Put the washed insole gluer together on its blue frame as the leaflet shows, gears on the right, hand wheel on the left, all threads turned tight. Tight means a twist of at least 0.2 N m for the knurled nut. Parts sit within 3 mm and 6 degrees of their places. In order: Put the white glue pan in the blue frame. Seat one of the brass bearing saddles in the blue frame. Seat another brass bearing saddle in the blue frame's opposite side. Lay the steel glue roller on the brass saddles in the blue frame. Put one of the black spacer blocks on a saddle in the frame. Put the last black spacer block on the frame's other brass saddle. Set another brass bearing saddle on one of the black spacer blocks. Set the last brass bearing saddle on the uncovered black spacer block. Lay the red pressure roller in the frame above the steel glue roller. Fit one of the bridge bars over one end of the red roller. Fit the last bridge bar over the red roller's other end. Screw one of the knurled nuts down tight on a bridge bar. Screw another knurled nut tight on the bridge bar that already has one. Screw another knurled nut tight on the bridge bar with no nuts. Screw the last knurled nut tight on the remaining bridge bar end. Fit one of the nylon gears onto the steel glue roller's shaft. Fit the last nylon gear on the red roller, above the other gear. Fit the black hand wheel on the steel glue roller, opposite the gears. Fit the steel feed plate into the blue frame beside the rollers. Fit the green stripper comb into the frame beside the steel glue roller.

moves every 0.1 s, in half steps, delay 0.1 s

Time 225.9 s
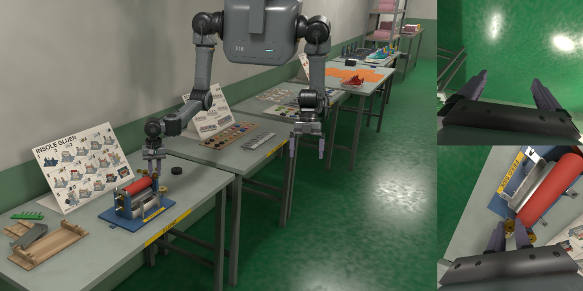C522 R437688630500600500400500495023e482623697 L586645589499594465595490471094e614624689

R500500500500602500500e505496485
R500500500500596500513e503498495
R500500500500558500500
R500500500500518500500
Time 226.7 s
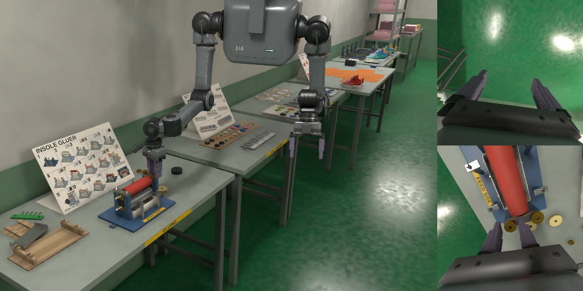C522 R437688630500600500420500560036e482622696 L586645589499594465595490471094e614624689

R498500502500400500500
R500500500500398500500
R500500500500400498500
R500500500500400498500
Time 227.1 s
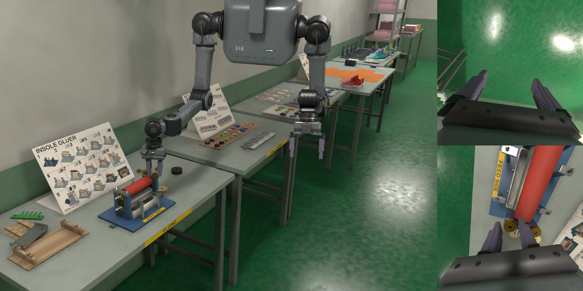C522 R437688630500600500401500488036e481624703 L586645589499594465595491471094e614624689

R500500500498398500500
R500500500498400500500
R500500500500400500500
R500500500500400500500
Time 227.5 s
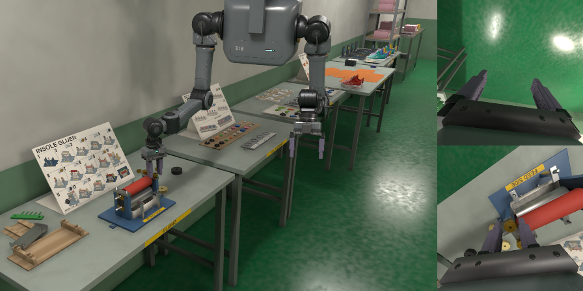C522 R437688630500600500438500422036e481624707 L586645589499594465595491471094e614624689

R500500500500400500500
R500500500500400498500
R500500500500400498500
R502500500500398500500
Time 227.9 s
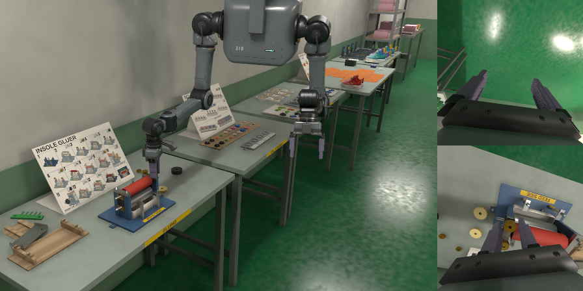C522 R437688630500600500511500401036e481624709 L586645589499594465595491471094e614624689

R500500500500398500500
R498500500500400500500
R500500500500400500500
R500500500500400500500
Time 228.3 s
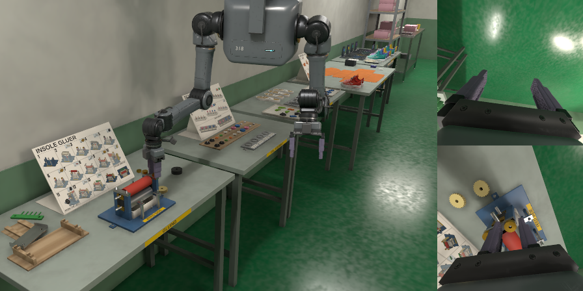C522 R437688630500600500578500438036e480624709 L586645589499594465595491471094e614624689

R500500500500400500500
R500500500500400500500
R500500500500398500500e481498483
R500500500500398500500
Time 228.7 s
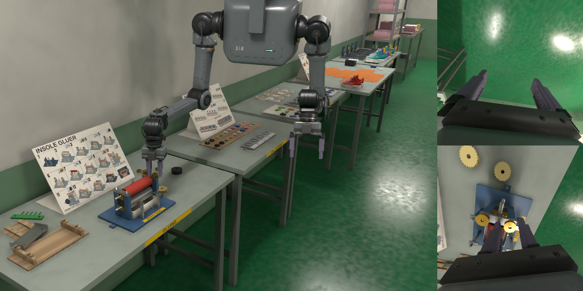C522 R437688630499600500599501511036e477624707 L586645589499594465595490471094e614624689

R498498500500400500500
R500500500502400498500
R500500498502400500500
R500500498500400500500
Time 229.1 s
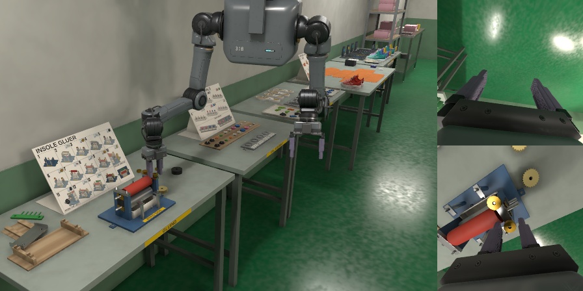C522 R437688630500600500562500578036e471623704 L586645589499594465595490471094e614624689

R500500502500400500500e482494493
R500500500500406500500e500498498
R502502500500442498500
hold
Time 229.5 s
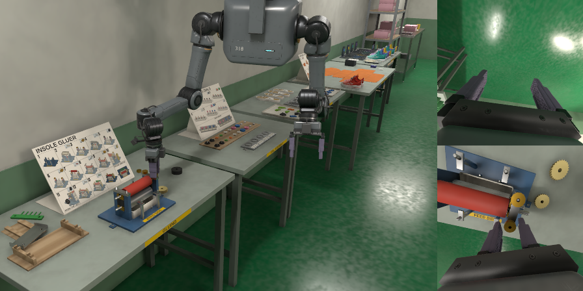C522 R437688630500600499501501600036e469622704 L586645589499594465595491471094e614624689

R498498500500498500500
R500500500500500500474
hold
hold
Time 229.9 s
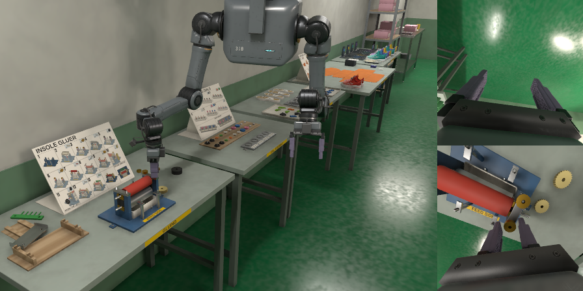C522 R437688630500600499492501600036e468622703 L586645589499594465595490471094e614624689

hold
hold
hold
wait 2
R500498500500544500500
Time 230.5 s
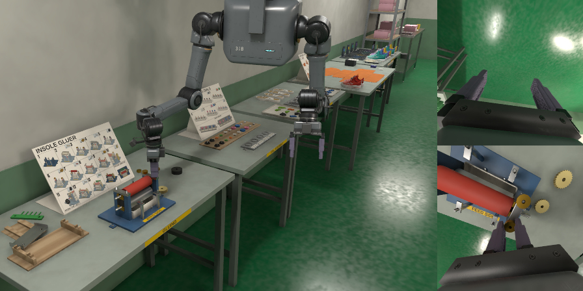C522 R437688630500600499492501600023e468622703 L586645589499594465595490471094e614624689

R500498500500588500500
R500498500502604500500
R500498500500606500500
R500498500500604500500
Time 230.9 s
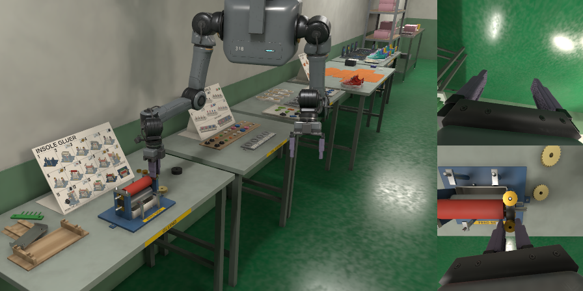C522 R437688630500600500553500585023e475624706 L586645589499594465595490471094e614624689

R500498500500604498500
R500498500500604498500
R500498500500604500500
R500498500500604500500
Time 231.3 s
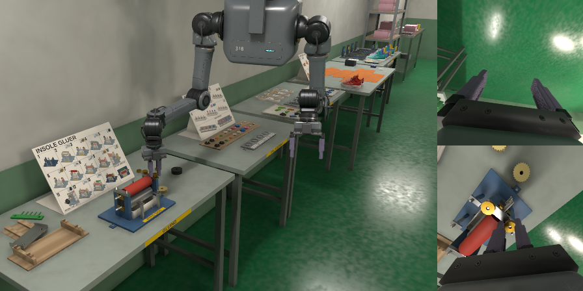C522 R437688630500600500598500522023e479624708 L586645589499594465595490471094e614624689

R500498500500604500500
R500498500500604500500
R500498500500604500500
R500498500500602500500
